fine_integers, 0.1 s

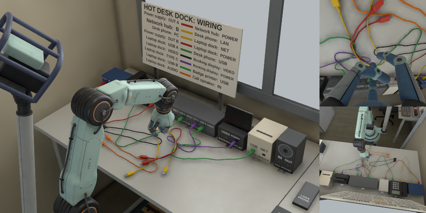R 470 38 89, 6 22 -97, 24 94 23, 28, tips 0 29 102, 17 10 146, -16 9 146. Base. Camera -495 -885 1179, 59 56 -58, 65 -75 -7
46987,3843,8876,3861,30643,3510,2829,0,2859,10215,1666,963,14630,-1614,926,14632,0,0,0

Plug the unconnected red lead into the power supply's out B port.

46988,3907,8870,3863,30644,3510,2797,0,2875,10268,1672,975,14627,-1619,938,14628,92,-2003,16
